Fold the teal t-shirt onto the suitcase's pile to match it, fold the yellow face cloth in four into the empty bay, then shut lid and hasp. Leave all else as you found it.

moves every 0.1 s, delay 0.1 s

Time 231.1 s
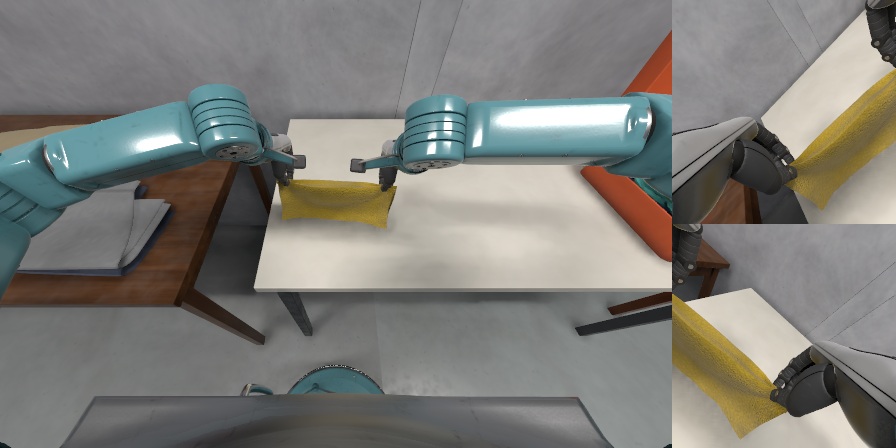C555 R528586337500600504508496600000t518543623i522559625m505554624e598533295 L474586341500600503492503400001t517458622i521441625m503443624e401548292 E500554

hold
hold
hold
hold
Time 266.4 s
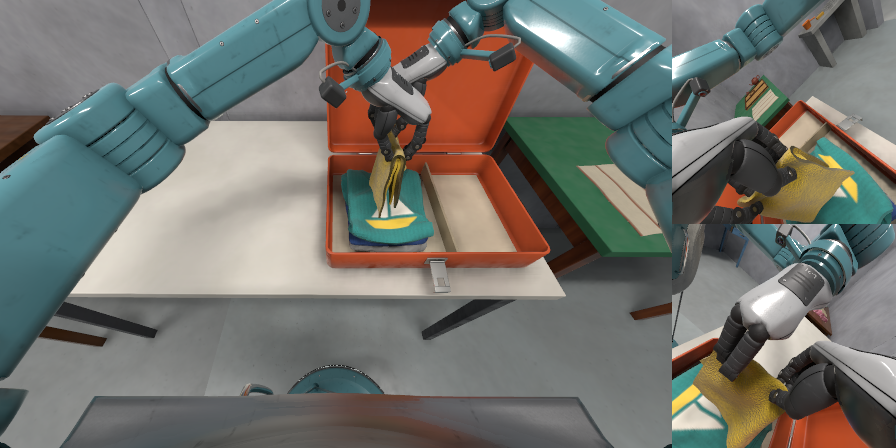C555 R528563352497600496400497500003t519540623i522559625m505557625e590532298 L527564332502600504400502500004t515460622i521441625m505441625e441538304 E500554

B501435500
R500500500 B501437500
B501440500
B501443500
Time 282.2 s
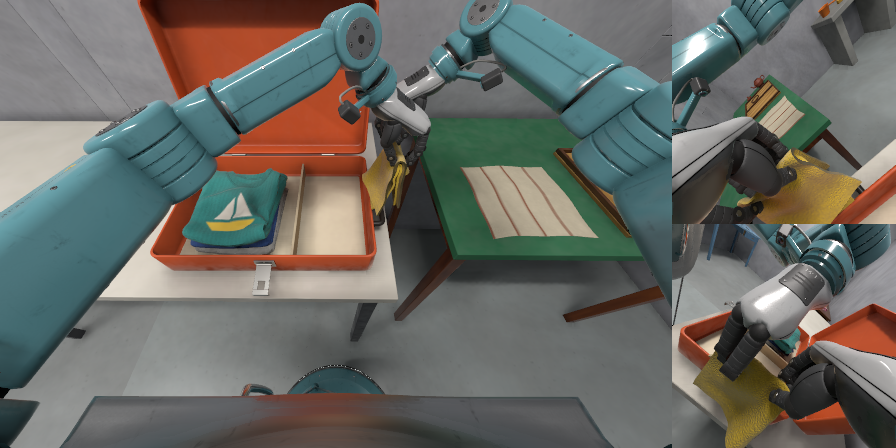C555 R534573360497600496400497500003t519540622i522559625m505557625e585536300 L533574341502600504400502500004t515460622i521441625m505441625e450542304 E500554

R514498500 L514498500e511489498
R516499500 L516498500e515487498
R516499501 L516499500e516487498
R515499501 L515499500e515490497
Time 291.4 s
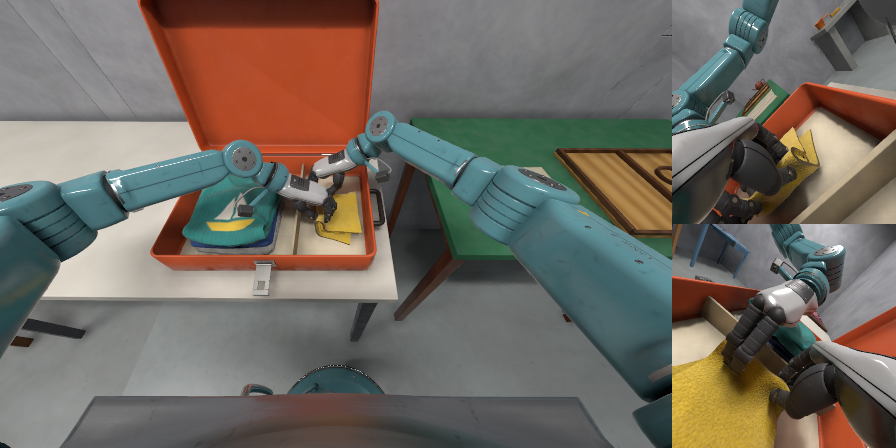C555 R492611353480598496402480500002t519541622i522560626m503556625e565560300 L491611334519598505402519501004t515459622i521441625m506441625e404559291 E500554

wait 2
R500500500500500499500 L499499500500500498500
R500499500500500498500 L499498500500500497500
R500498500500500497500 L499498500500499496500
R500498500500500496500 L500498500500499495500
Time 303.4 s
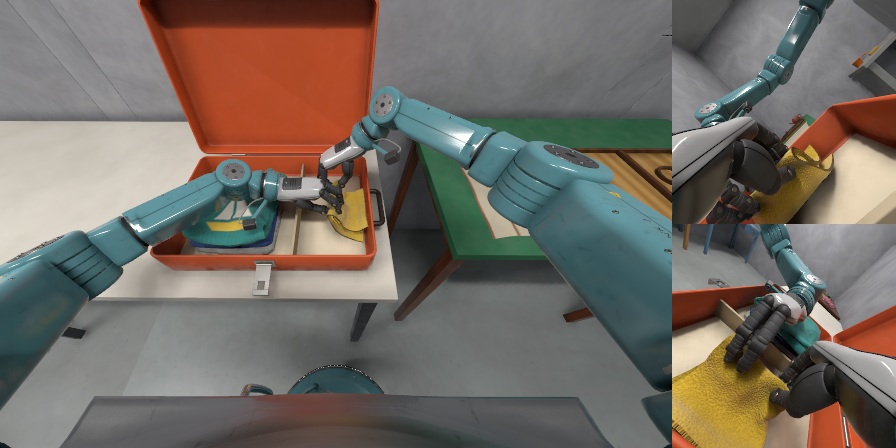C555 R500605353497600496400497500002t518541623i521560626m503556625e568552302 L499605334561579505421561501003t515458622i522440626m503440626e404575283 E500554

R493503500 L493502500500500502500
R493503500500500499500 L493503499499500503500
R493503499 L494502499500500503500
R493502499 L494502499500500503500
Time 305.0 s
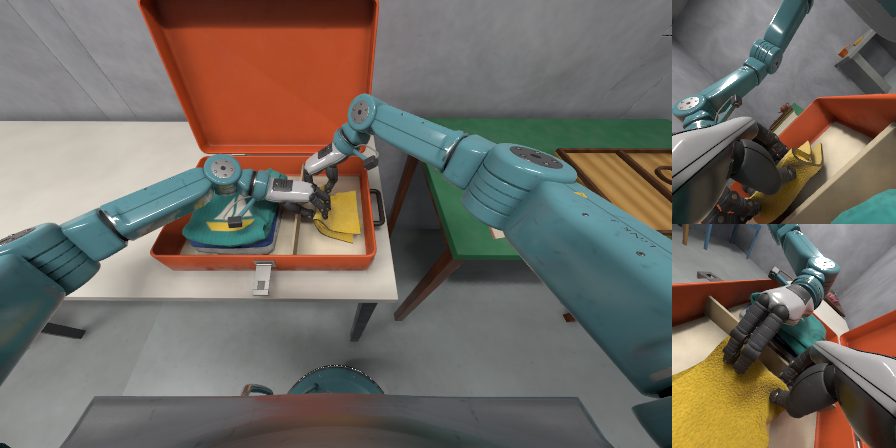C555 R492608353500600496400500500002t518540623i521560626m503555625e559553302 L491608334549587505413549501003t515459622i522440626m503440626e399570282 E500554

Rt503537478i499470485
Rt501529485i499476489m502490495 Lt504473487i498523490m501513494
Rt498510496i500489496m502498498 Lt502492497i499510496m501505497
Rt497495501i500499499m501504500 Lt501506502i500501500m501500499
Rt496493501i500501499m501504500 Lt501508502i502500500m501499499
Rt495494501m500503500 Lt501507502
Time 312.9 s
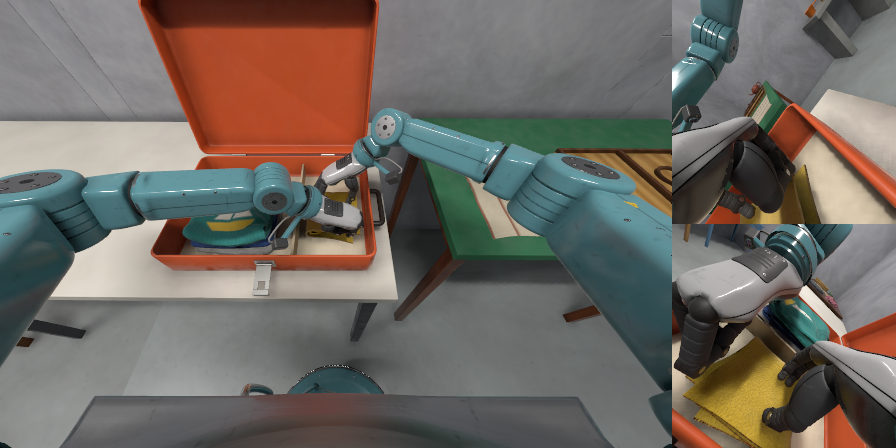C555 R502611347498600500400498500043t515518624i521576625m504576625e576556300 L508613323518596520402517504000t521455581i517452625m506457575e409557294 E500554

R500506500 L500509500
R500504500
hold
hold
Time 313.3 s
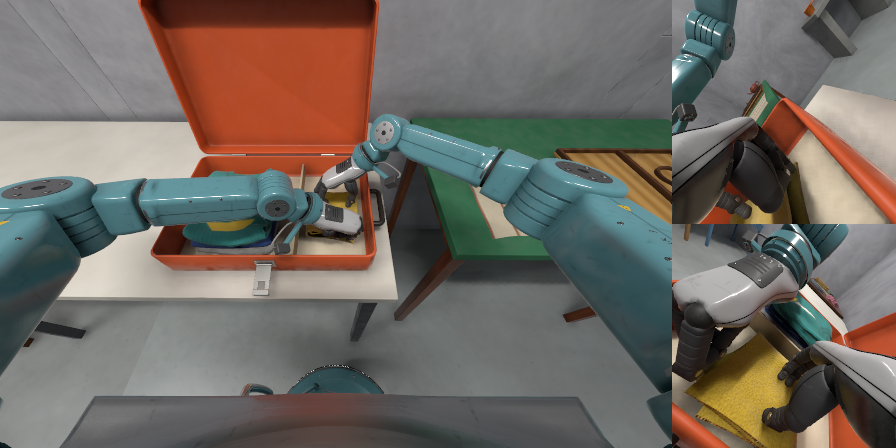C555 R502613347498600500400498500044t515518624i521576625m504576625e576557300 L509617323518596520402517504000t521455581i517452625m506457575e410559294 E500554

R500501500 L500501500
R500502500
L500501500
L500501501
L501501501
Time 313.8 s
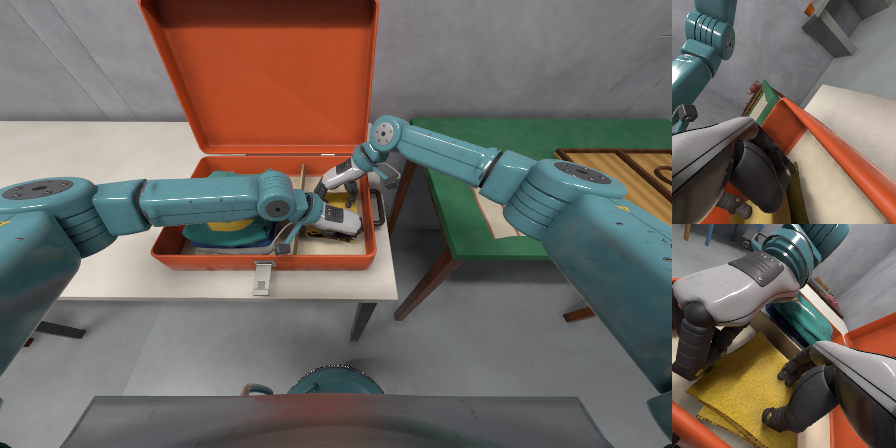C555 R502614347498600500400498500044t515518624i521576625m504576625e576557300 L509617323518596520402517504000t521455581i517452625m506457575e410559294 E500554

L501501501499500499500
L502500501
L502500501499500498500
L502500501499501497500
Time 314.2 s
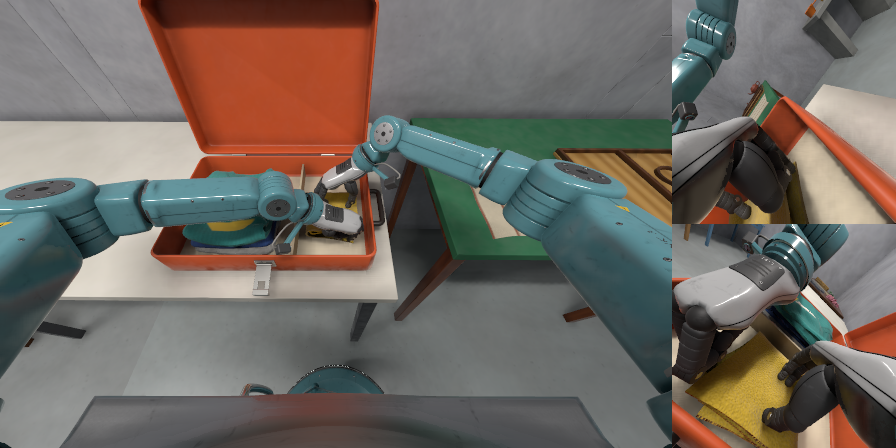C555 R502614347498600500400498500044t515518624i521576625m504576625e576557300 L509617323518596520402518504000t521455581i517452625m506457575e410560294 E500554

L502500501499501497500
L503500501499500497500
L503501501499500497500
L503501502499500497500
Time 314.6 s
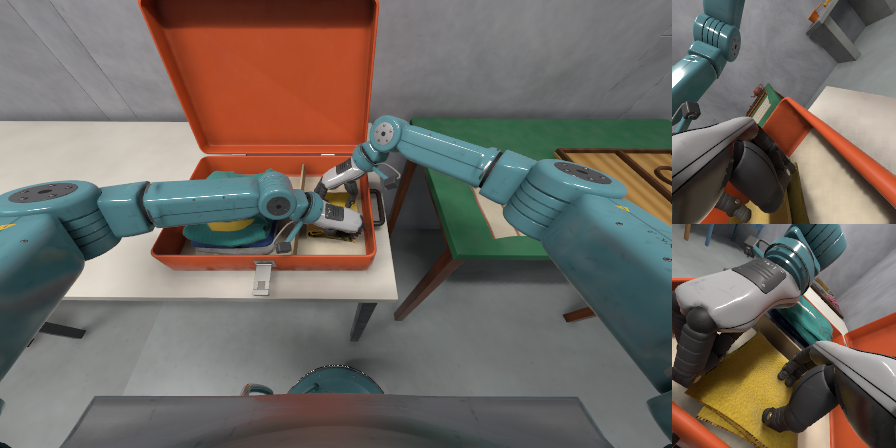C555 R502614347498600500400498500044t515517624i521576625m504576625e576557300 L510617323523596518403522504000t521455581i517452625m506457575e410561294 E500554

L503500502499501497500
L503500502499501497500
L503500501499500497500
L503500501498500497500
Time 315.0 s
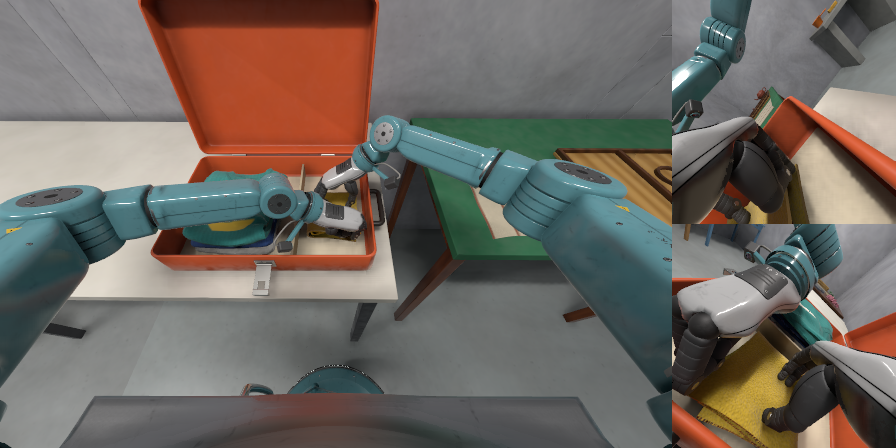C555 R502614347498600500400498500044t515517624i521576625m504576625e576557300 L512617324527595516404527504000t521455581i517452624m506457575e411563293 E500554

L503500501498501498500
L502501501499501498500
L502501501499500498500
Rt499499499 L501500501499500498500
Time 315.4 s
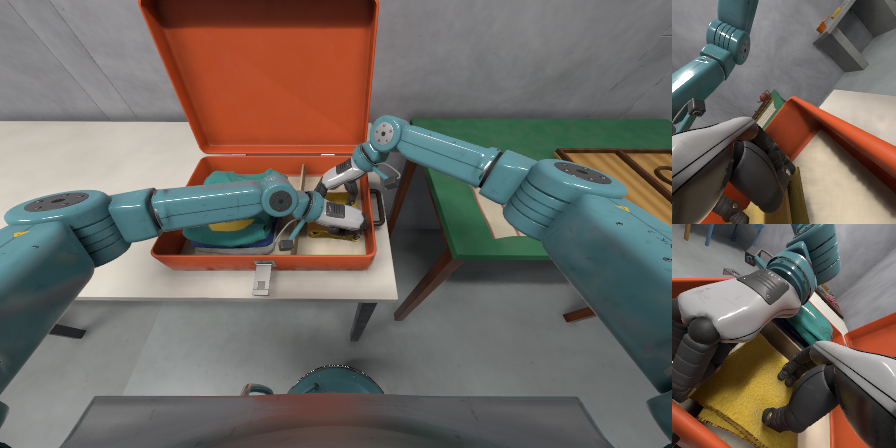C555 R502614347498600500400498500044t515517624i521576625m504576625e576557300 L513617324530594514405530505000t521455581i517452625m506457575e412564293 E500554

L501500501
L500500501500500499500
hold
hold
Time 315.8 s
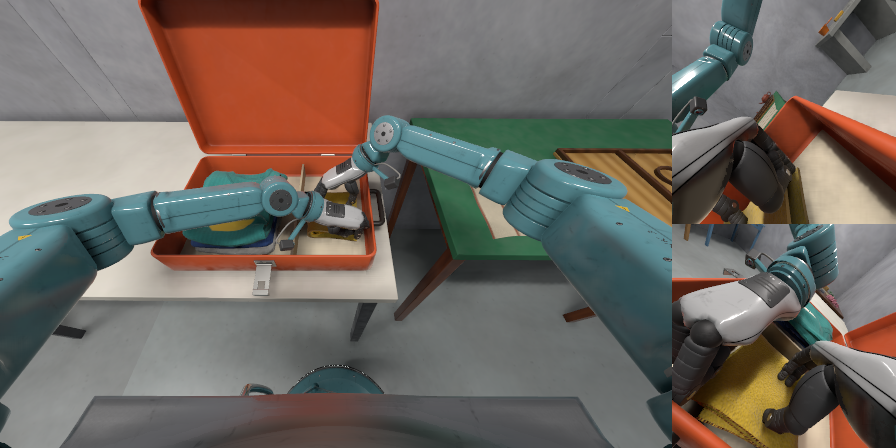C555 R502614347498600500400498500044t515517624i521576625m504576625e576557300 L513617325532594513405532504000t521455581i517452625m506457575e412566292 E500554

Rt500500501
hold
L499496499
L498490498
R500500500t501500500 L497486498
R500499500 L496484497e493487503
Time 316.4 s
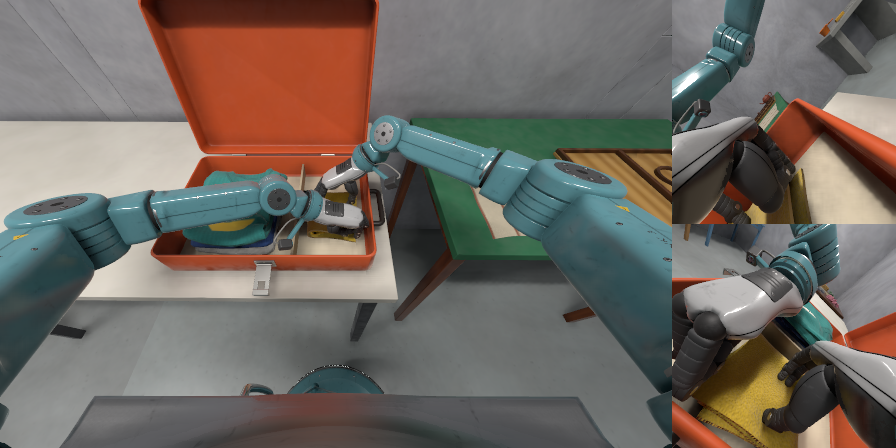C555 R502614347498600500400498500044t515517624i521576625m504576625e576557300 L513615324532594513405532504000t521455581i517452625m506457575e411565292 E500554

R500498500 L495482497
R500497500 L494479497
R500496500 L493477497
R500495500 L491476496
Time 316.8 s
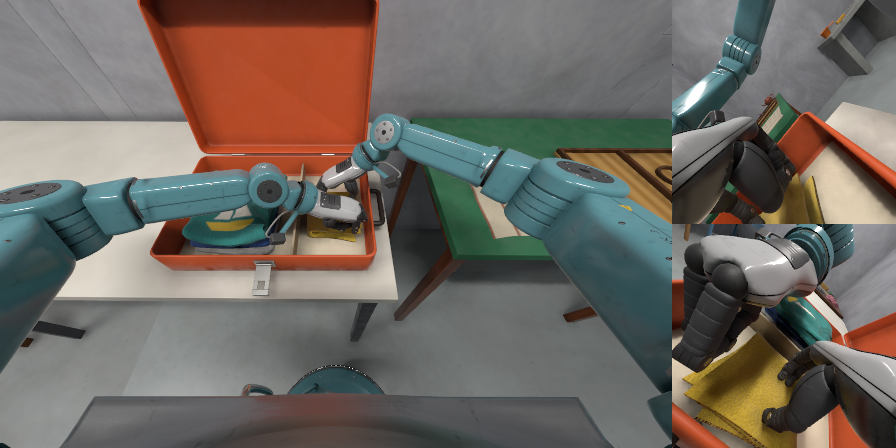C555 R502612347498600500400498500044t515517624i521576625m504576625e576557300 L511607323533594513405532504000t521455581i517452625m506457575e407559293 E500554

R500493500 L489475496
R500491500 L487475497
R500487500 L486476497
R500483500e502488502 L485477496499499501500
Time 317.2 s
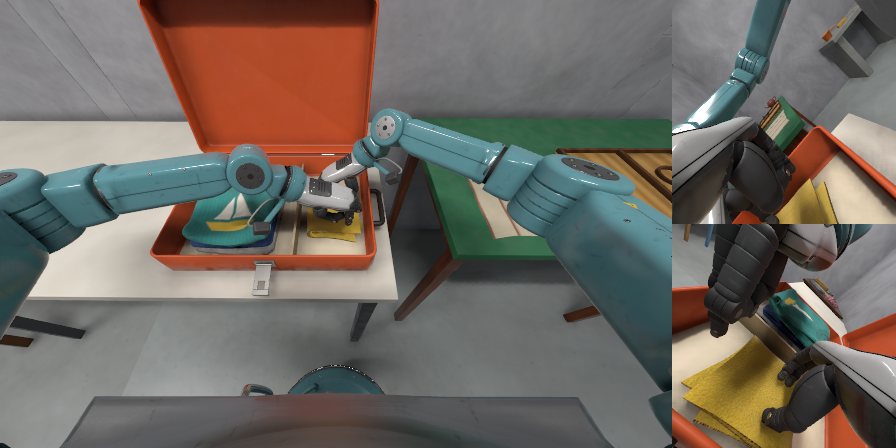C555 R502610347498600500400498500044t515517624i521576625m504576625e576556300 L506597321532594513405532504000t521455581i517452625m506457575e402554291 E500554

R500480500 L484478496498494501500
R500479500 L483479495497490502500
R500480500500502500500 L481481495496489502500e483479491
R501480499500504500500 L480481496496489502500
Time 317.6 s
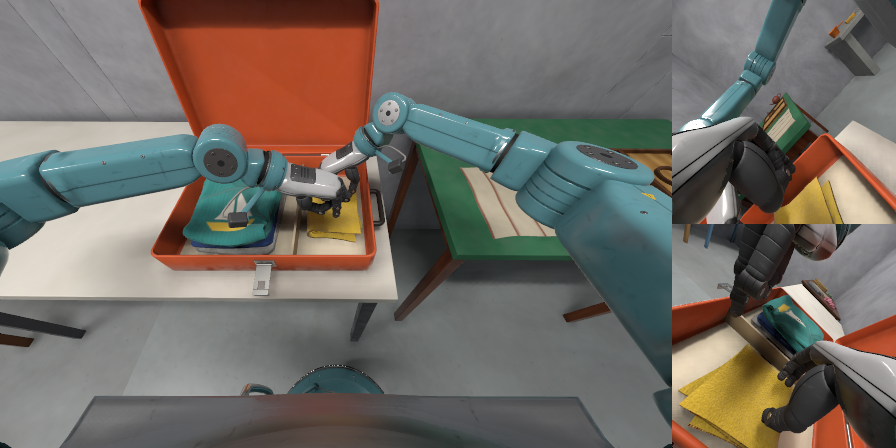C555 R502602347498600500400498501044t515517624i521576625m504576625e578551301 L499588320530594514405531496000t521455581i517452625m506457575e395548288 E500554

R502480498500508501500 L479481496496489502500
R503480497501510502500 L479482495496489503500
R504481495501511502500 L478483495496490503500
R505482494500511502500 L477485496497490502500
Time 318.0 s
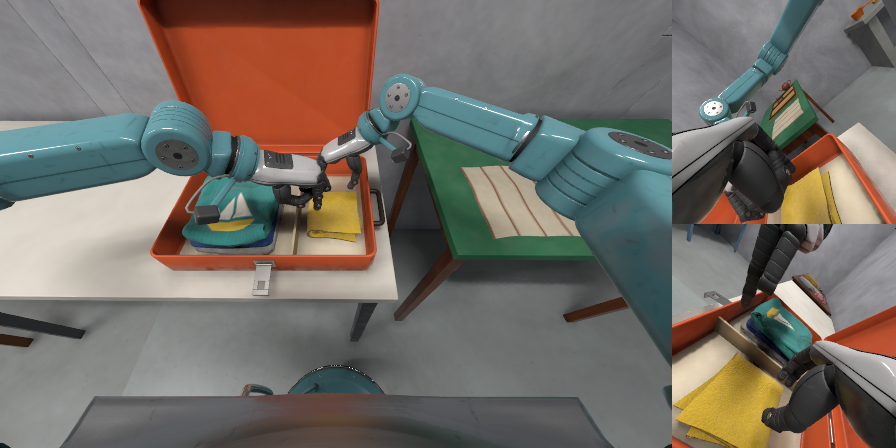C555 R503592346497600501401496513044t515517624i521576625m504576625e584546300 L489579318524596513406526477000t521455581i517452625m506457575e387539282 E500554

R506482493500510502500e518487495 L477486496497490502500
R507483492500509502500e518486494 L477488495497491502500
R507484492500509502500 L478489496497491502500
R507485493500508501500 L479491496497492502500
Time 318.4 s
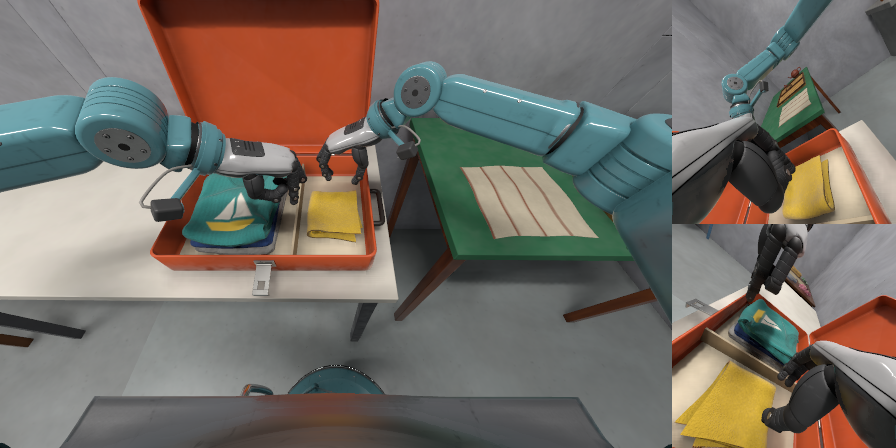C555 R505586344494600502404494526044t515517624i521576625m504576625e590542298 L480573316520597512409523464000t521455581i517452625m506457575e382536276 E500554

R506487493500507501500 L481492497497493502500
R506487493500507501500 L483493497497493502500
R505489494500506501500 L485495497498494502500
R504491495500505501500 L487496497498496501500
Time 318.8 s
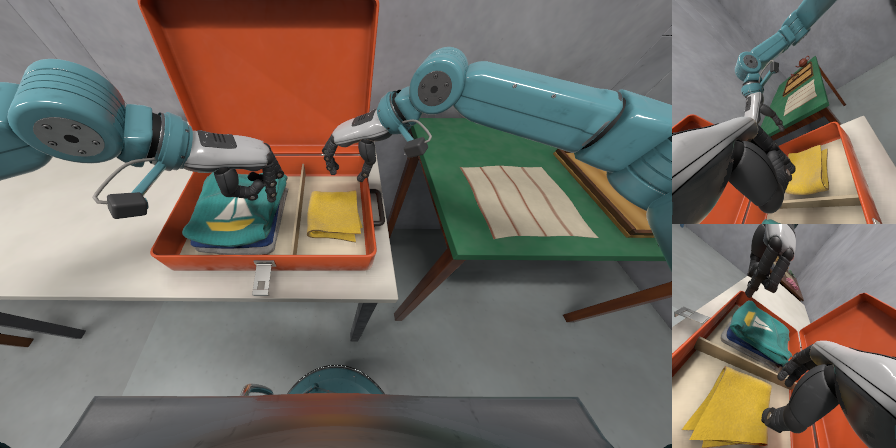C555 R508580341493600503407492537044t515517624i521576625m504576625e596538296 L472570314516598510414519453000t521455581i517452625m506457575e377534270 E500554

R502495497 L492498499499498500500
hold
hold
hold
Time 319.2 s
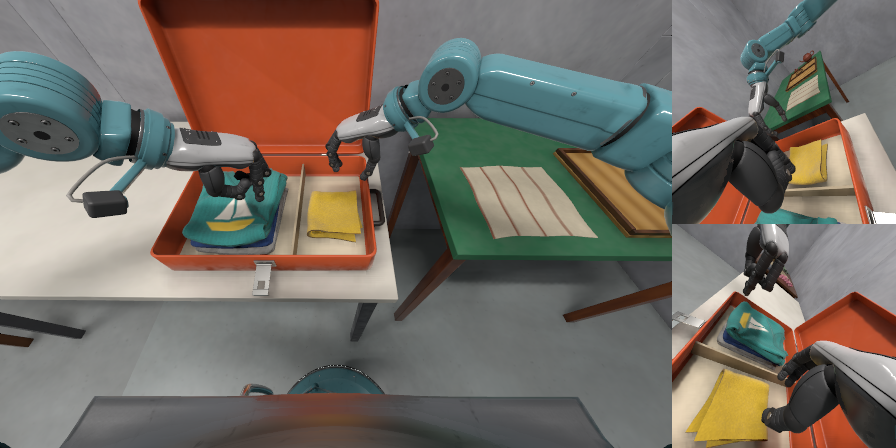C555 R509577339492600504409491541044t515517624i521576625m504576625e598537295 L468569314515598509416518450000t521455581i517452625m506457575e375534267 E500554

R504498502499501502500i500501500 L496500500
R507496503497503504500m500501500 L492500499500499500500
R509495504496504506500 L490500499
R510495505496504506500t500499500i500501500 L490500499500499500500
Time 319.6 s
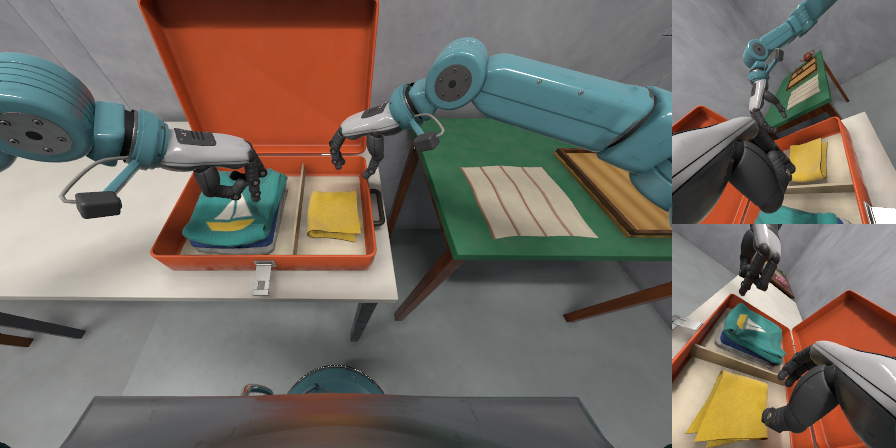C555 R510576340488599501411489543044t515517624i521576625m504577625e599537294 L466569313515598509416518449000t521455581i517452625m506457575e374534265 E500554

R511495506495505507500 L488500500
R512494507494505508500t500498500i500502500m500501500 L487500500500499500500
R512493507494505508500i500501500 L485500500500498501500
R513493508494506509500t500498500i500502500m500502500 L484500499
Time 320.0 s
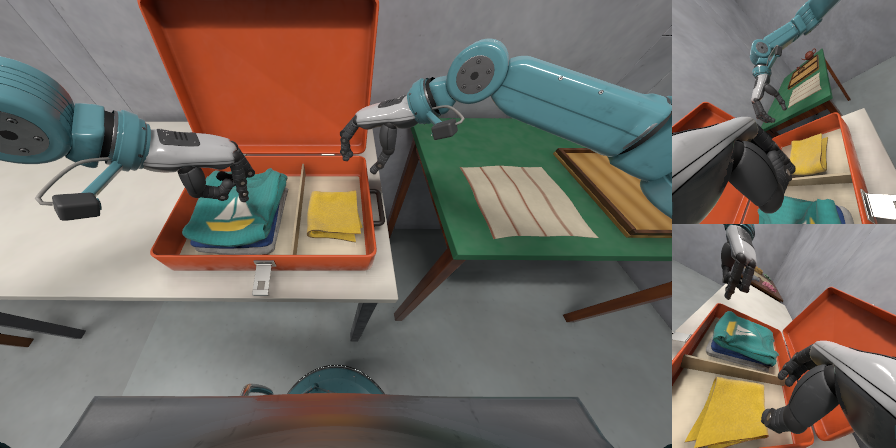C555 R515573342477597495415483551047t515516624i521578625m504578625e603539291 L461569313515598509417518448000t521455581i517452625m506457575e372534260 E500554

R514492509494507509500 L483500499500499500500
R514492509493507510500t500498500m500502500 L482500499500498500500
R514492510493507511500t500499500 L482500499500498500500
R515492511493507511500t500498500i500502500 L481500499499498500500
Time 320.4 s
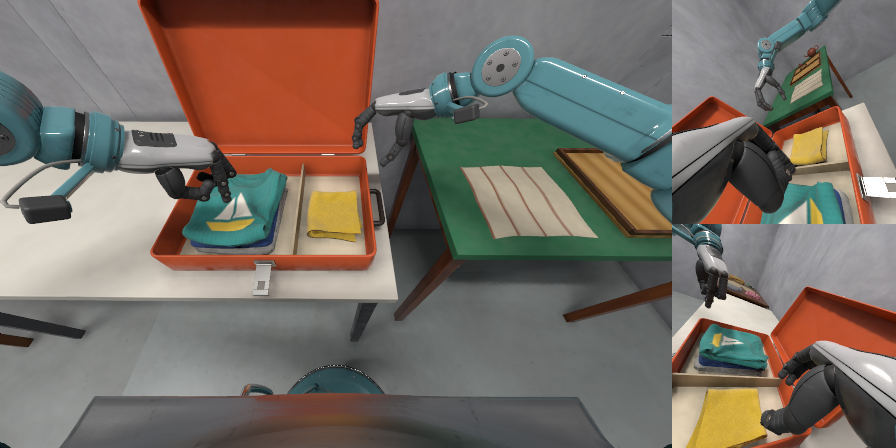C555 R521569346461591488425476562050t515514624i521579625m504580625e608543288 L452569313515598510418518445000t521455581i517452625m506457575e369535252 E500554

R515492512492508511500m500501500 L480500499
R514491512492508511500t500498500i500502500m500502500e506503495 L479500499500498500500
R514491513492508512500e505503495 L479500499
R513491514492508513500t500498500i500502500m500502500 L479500499500498500500
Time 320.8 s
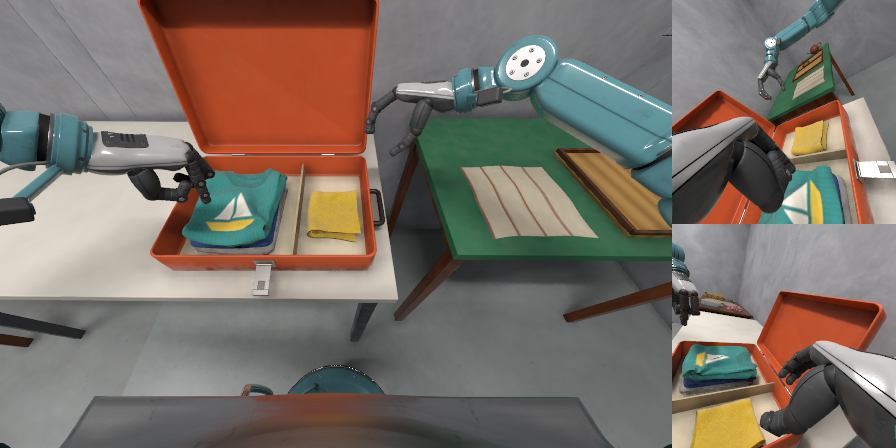C555 R525566351447583484436473571054t515512624i521581625m504581625e610545286 L445569312515598510419518443000t521455581i517452625m506457575e367535246 E500554

R513491514491508513500 L478500499500498500500
R513492515491509513500t500498500i500502500m500502500 L477501499500498501500
R512491516491509513500 L477501499500498501500
R511491516491509513500t500498500i500502500m500502500 L477500499500498500500
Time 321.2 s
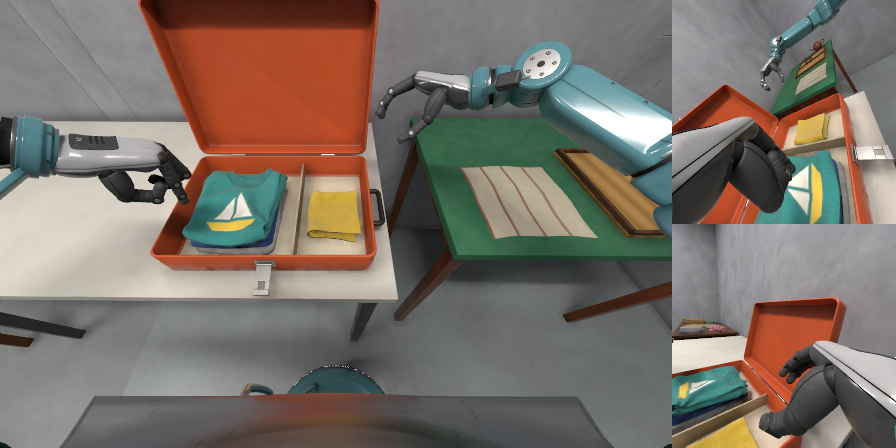C555 R530562357430569482451472582057t515511624i521583625m504583625e611548285 L435569312514598511421517441000t521455581i517452625m506457575e366535239 E500554

R510491517491509513500 L477500499500498500500
R509491517491509513500t500498500i500502500m500502500 L477500499500498500500
R508491518491509513500 L476500499500498500500
R507492518491509513500t500498500 L476500499499498500500
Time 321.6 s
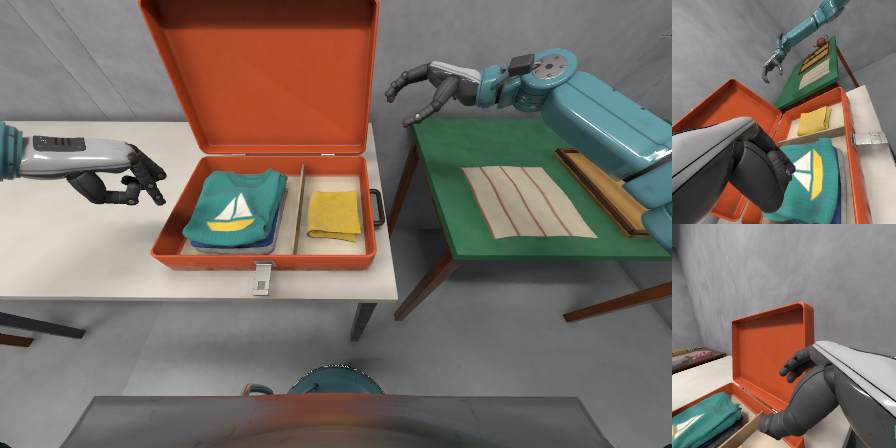C555 R534557364416552483467476591061t515509624i522585625m504585625e610550285 L425569312514598511423518439000t521455581i517452625m506457575e365535232 E500554

R506492519491509513500i500501500m500501500 L477500499499498500500
R505492519491509514500t500498500i500502500m500501500 L477500499500498500500
R504491520491509514500m500501500 L477500499500498500500e499503489
R504492520491509513500m500502500 L477500498500498501500e500504491
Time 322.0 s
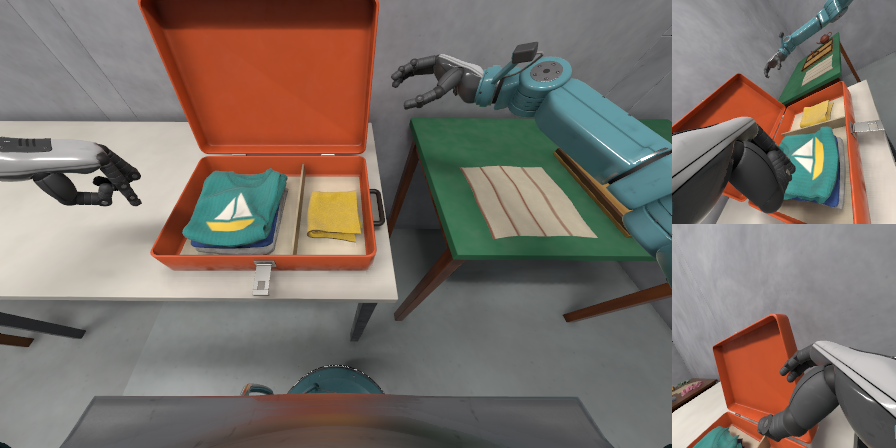C555 R536552372406532489483483597064t515507624i522587625m504586625e607553286 L415569311514598511425518437000t521455581i517452625m506457575e365535227 E500554

R504492520491509512500 L478500499500498501500
R503492520492509512500t500499500i500501500 L478500499500498500500
R503492520492509512500 L479500499500498500500
R501493520492508512500t500498500m500501500 L479500499500498500500
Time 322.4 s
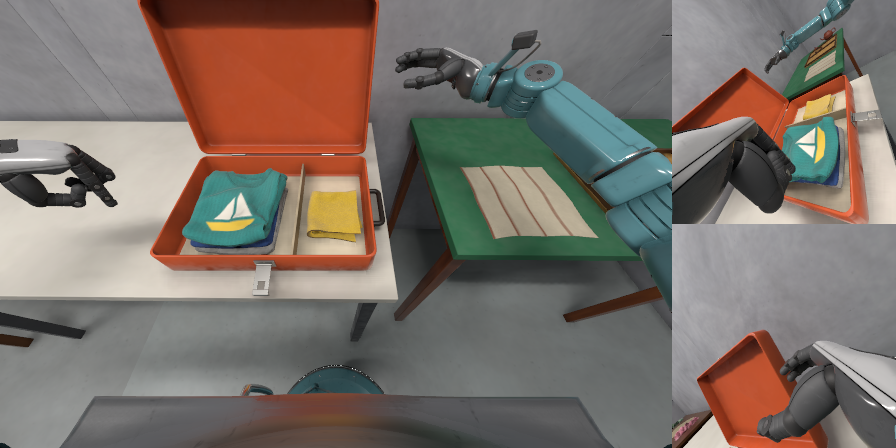C555 R537548381401513499498494600066t515506624i522588625m504588625e604554288 L406569311513598512426518435000t521455581i517452625m506457575e365536223 E500554

R501493520492508512500 L480500499500498500500
R500493520492508511500i499501500m500501500 L480500499500498500500
R500493519493508510500 L481500499500498500500
R499493519493507510500t500499500i500502500m500501500e486503507 L482500499
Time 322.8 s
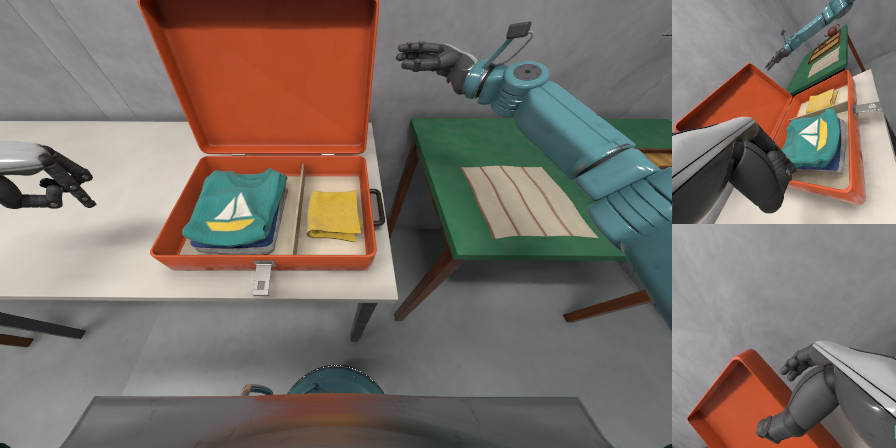C555 R538544390401497510509507599069t515505625i521588625m504589625e600554291 L397569310513598512428518433000t521455581i517452625m506457575e366536220 E500554

R499494518493507510500i500501500 L483501499500498501500
R499495518494507509500t500499500i500501500m500501500 L484501500
R499494516495506508500 L486500499500499500500
R498495516495505508500t500499500i500501500m500501500 L486500499500499500500
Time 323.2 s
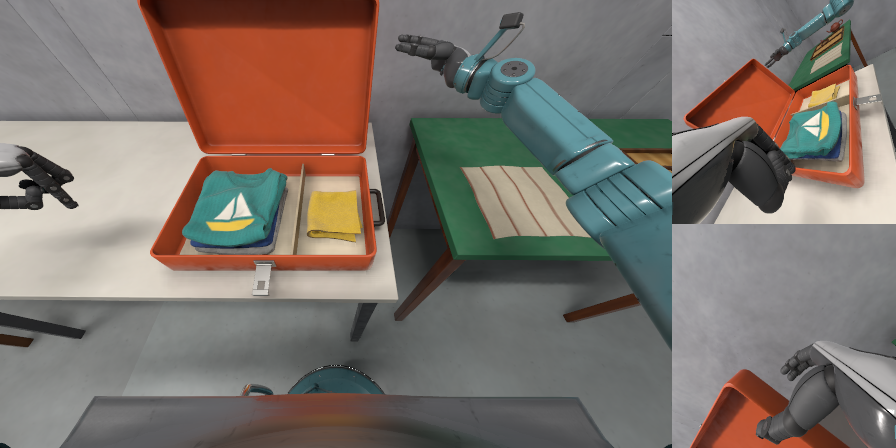C555 R538541398403485520517518597070t515504625i521590625m504590625e594555294 L390569310512598513430518431000t521455581i517452625m506457575e366536219 E500554

R498496515495505508500 L487500499499498500500
R498496513495505507500m500501500 L488500500
R498496512495505506500 L490500500500499500500
R498496510496504505500 L492500500
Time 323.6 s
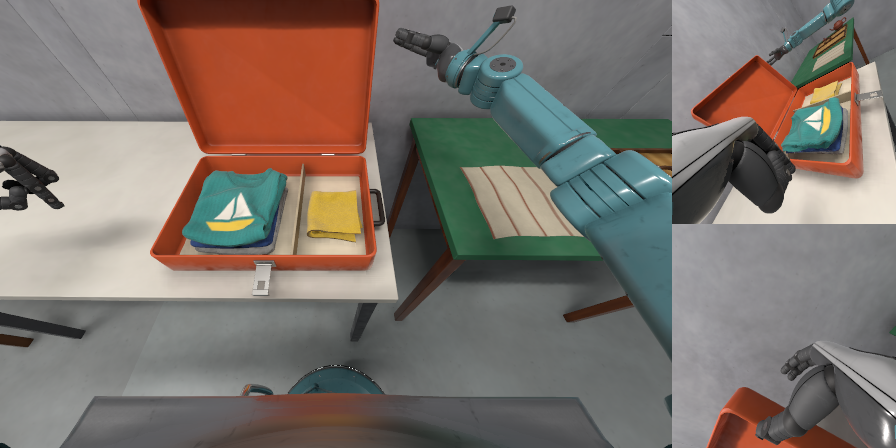C555 R537539404407476528521527594072t515504625i521590625m504590625e589553297 L385569310512598512431517430000t521455581i517452625m506457575e366536219 E500554

R499499506 L495500500
hold
hold
hold
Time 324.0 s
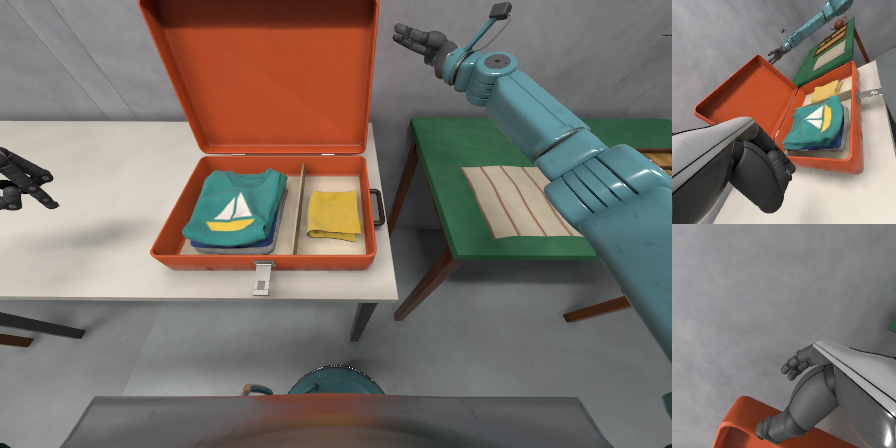C555 R537538407409474531523530593072t515504625i521590625m504591625e586552298 L383569310512598512431518429000t521455581i517452625m506457575e366536219 E500554

R497499500
R493500500
R490500500
R488500500i500499500
R487500500
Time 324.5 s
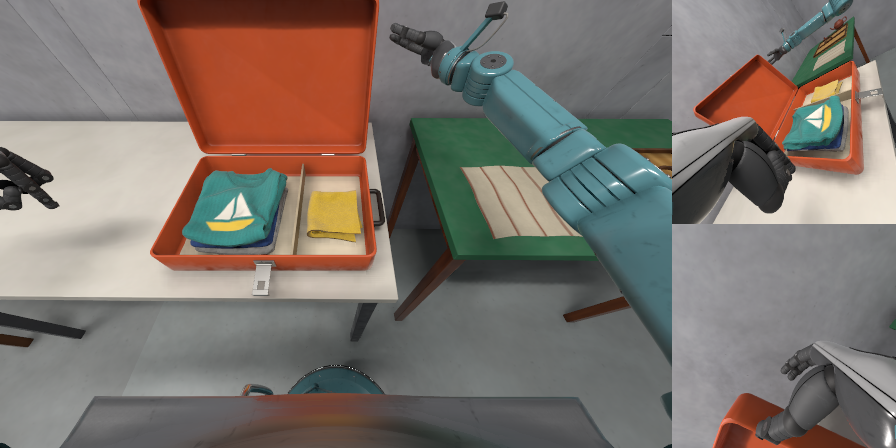C555 R534538407409474531523530593072t515504625i521590625m504591625e586552298 L383569310512598512431517429000t521455581i517452625m506457575e366536219 E500554

R486500500
R485500500m500499500
R484500500
R483501499t500504500i500497500m500498500
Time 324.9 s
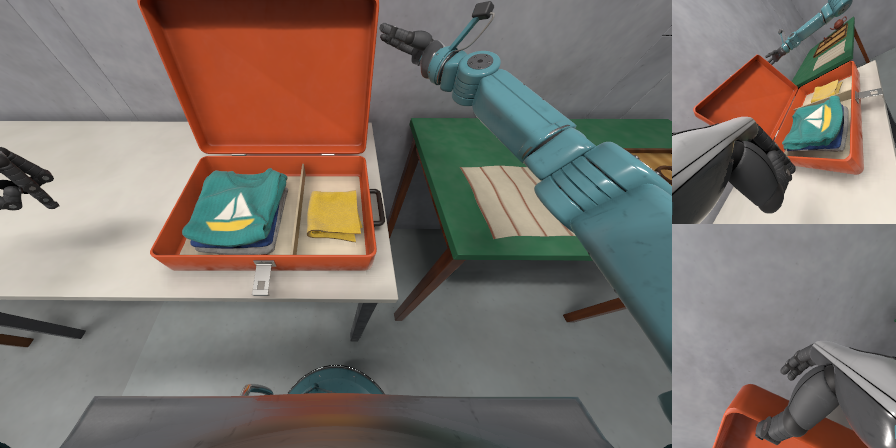C555 R529538407409474531523530593071t515503625i521590625m504590625e583552299 L383569310512598512431517429000t521455581i517452625m506457575e366536219 E500554

R483500499t500501500i500499500m500499500
R484500500t500503500i500498500m500498500
R486500500t500499500i500501500m500500501
R487501500m500501500
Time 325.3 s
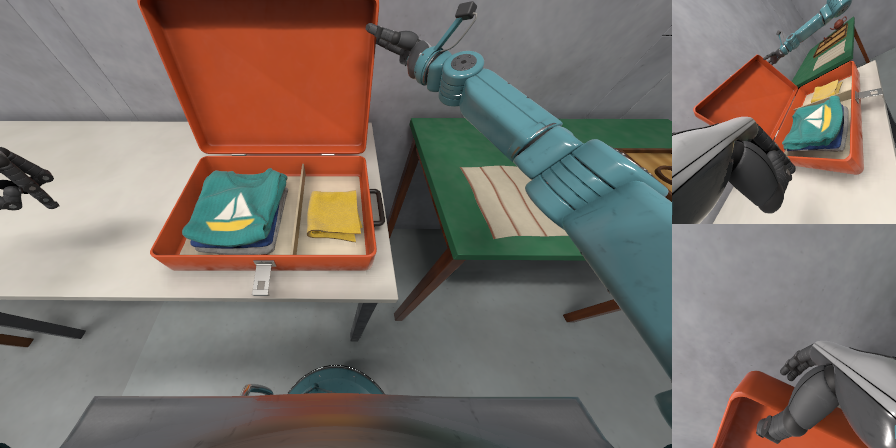C555 R522538407409474531523530593068t515505625i521588625m504589625e580551300 L383569310512598512431517429000t521455581i517452625m506457575e366536219 E500554

R488500500t500499500m500501500
R490500500
R492500499
R495499497501500500500t500504500i500497500m500498500
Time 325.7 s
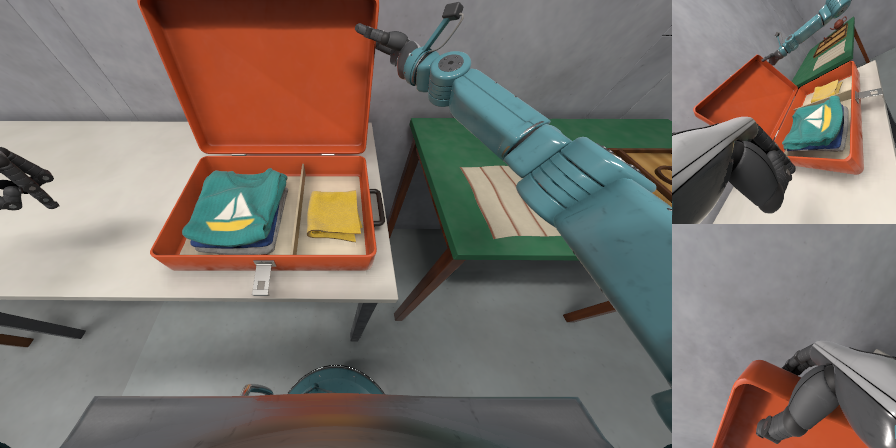C555 R516538407409474531523530593069t515505625i521589625m504589625e578551301 L383569310512598512431517429000t521455581i517452625m506457575e366536219 E500554

R498498495503500500500t500501500i500499500
R500498493504500500500t500506500i500496500m500498500
R500498491504500500500t500501500i500499500
R500498489504500500500t500503500i500497500m500499500
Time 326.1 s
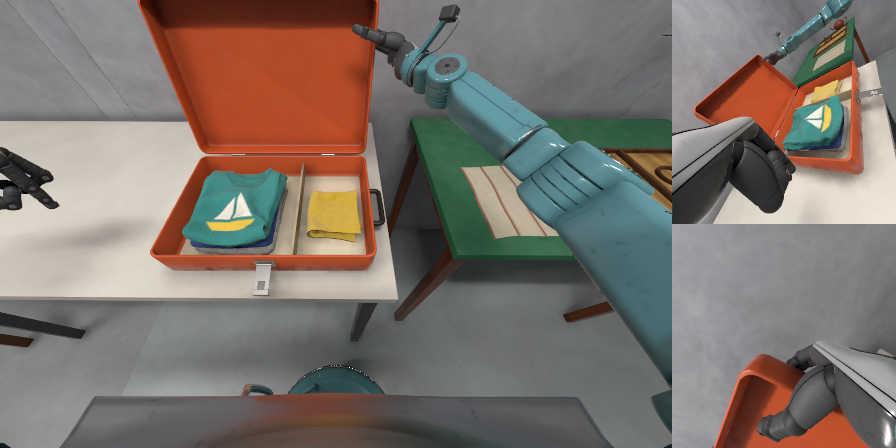C555 R515538404409473530523527594064t515508625i521587625m504588625e580553300 L383569310512598512431518429000t521455581i517452625m506457575e366536219 E500554

R500497488505500500500t500499500i500499500
R499497487506499500500m500498500
R500497487507497500500t500499500m500498500
R500496486508496499500t500504500i500496500m500499500
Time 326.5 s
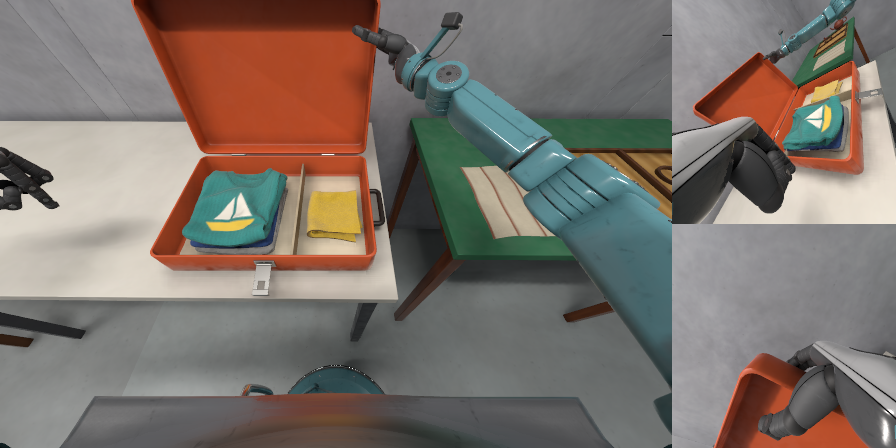C555 R515537399408471527522519596063t515509625i521587625m504586625e582559298 L383569310512598512431518429000t521455581i517452625m506457575e366536219 E500554

R499496486508495499500t501510499i500493500m500497499
R499496485509495499500t501515499i500489500m500495499e498515494
R499497484509495499500t500496500i500500501m500499500e498515494
R499498483510494498500i500502500e497515494
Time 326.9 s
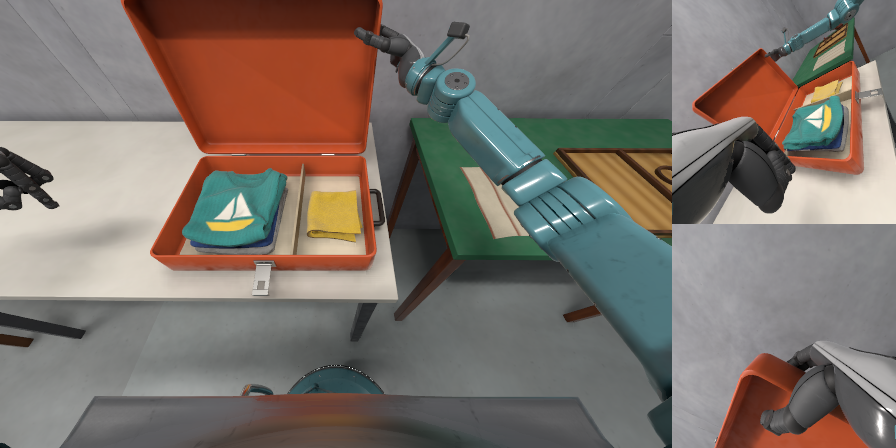C555 R515535394406470518516509598051t516517624i521582625m504584625e582564296 L383569310512598512431518429000t521455581i517452625m506457575e366536219 E500554

R499499483510494498500i500504500
R499498482510494498500t500496500
R500498482510494498500
R500499482510494497500
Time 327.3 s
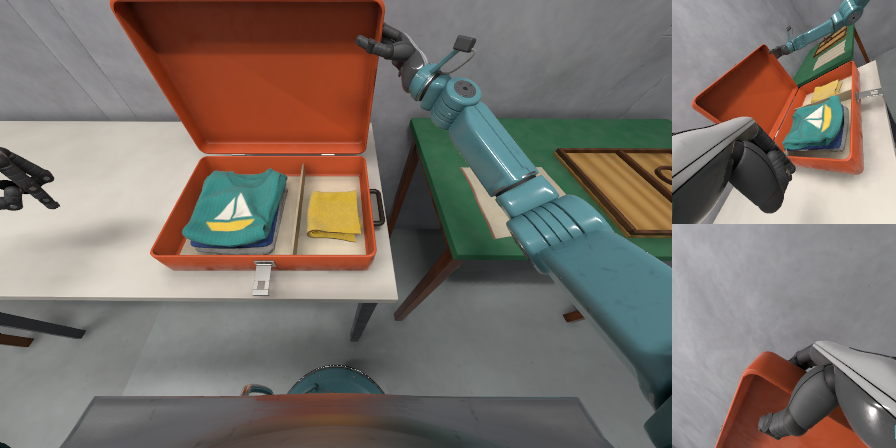C555 R515535386405471506508494599061t515509625i521586626m504585625e581570293 L383569310512598512431517429000t521455581i517452625m506457575e366536219 E500554

R499500481510494497500
R499501481510494497500
R499501481510494497500
R498501482510494497500
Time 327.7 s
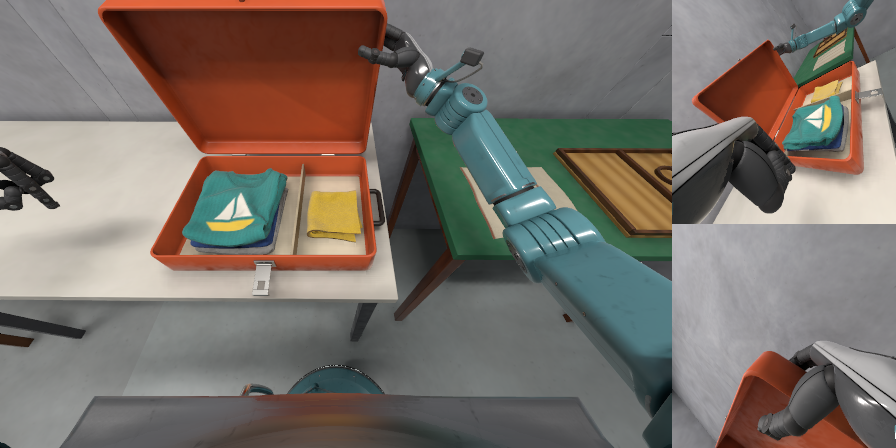C555 R514535378403475494500479598062t515509625i521586626m504585625e581574291 L383569310512598512431518429000t521455581i517452625m506457575e366536219 E500554

R499502482510494496500m499500500
R499503481510494496500
R499503482510495496500t500499500m500501500
R499504482509495496500
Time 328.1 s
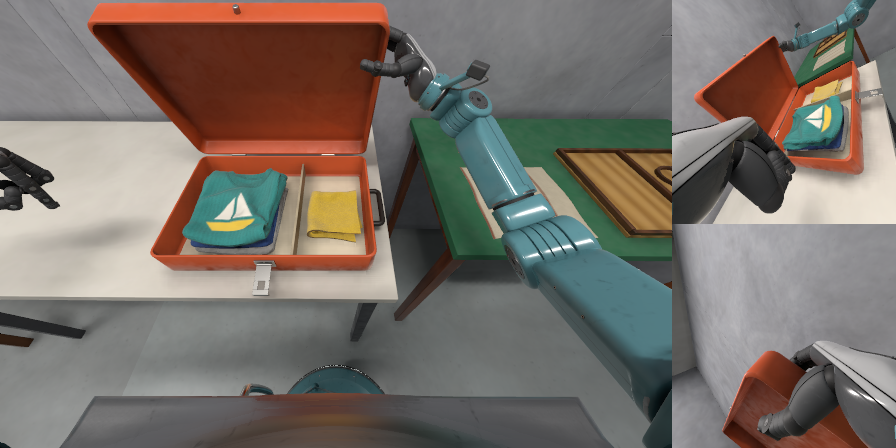C555 R514536369403483482489464593062t515509625i521586626m503586625e581576289 L383569310512598512431518429000t521455581i517452625m506457575e366536219 E500554

R499505483509495496500t500499500i500501500
R499505483509495496500
R499505483509495495500t500499500m500501500
R499505484509496495500
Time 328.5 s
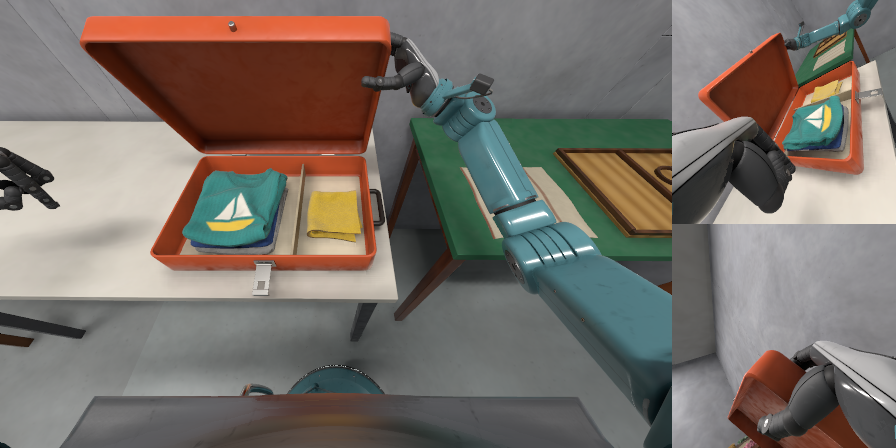C555 R513538362404491475482454587064t515508625i521587626m504586625e582578288 L383569310512598512431518429000t521455581i517452625m506457575e366536219 E500554

R499506485508496496500t500498500i500501500m500501500e506500498
R499506486508496496500
R499506486508496496500m500501500
R499506487507497496500
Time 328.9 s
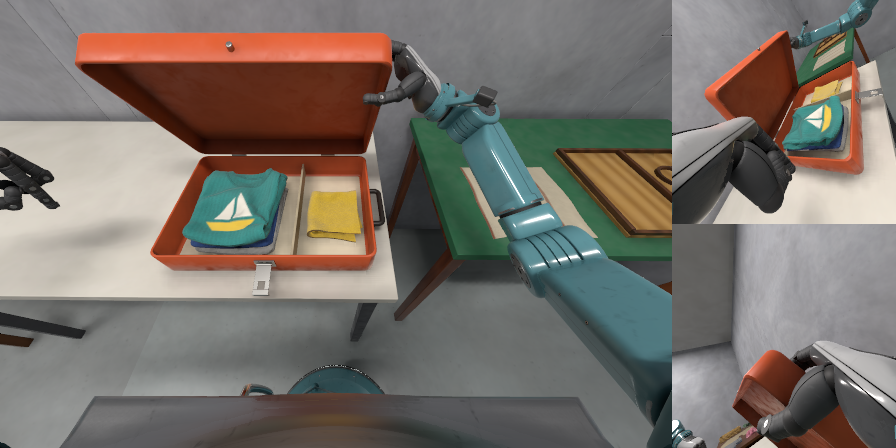C555 R513541354405502468472444578066t515506625i521588626m504587625e585578287 L383569310512598512431518429000t521455581i517452625m506457575e366536219 E500554

R499506488507497496500t500499500i500501500m500501500
R499505489506497496500
R499505490506498496500t500499500i500501500m500501500
R499505491505498497500t500499500m500501500
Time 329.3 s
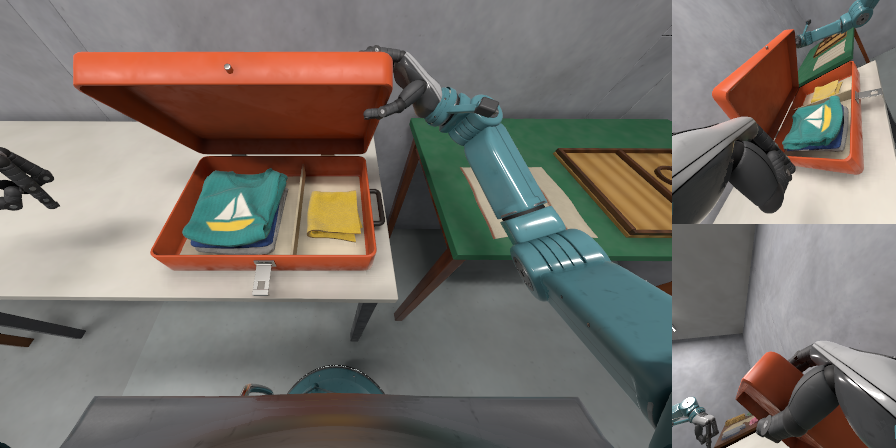C555 R513544350407510465467439572068t515505625i521588626m504588625e585579286 L383569310512598512431518429000t521455581i517452625m506457575e366536219 E500554

R499505491505498497500t500499500i500501500m500501500
R499505493504498497500
R499504494503499498500
R500502496502499499500
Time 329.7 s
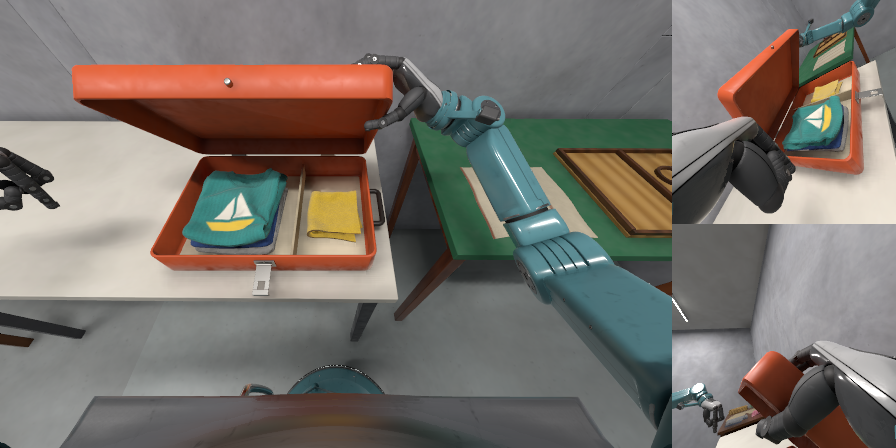C555 R512546346408516464462436567070t515504624i521589626m504589625e587579285 L383569310512598512431518429000t521455581i517452625m506457575e366536219 E500554

hold
hold
hold
R500501498501500500500
R500503495503500499500t500499500m500501500
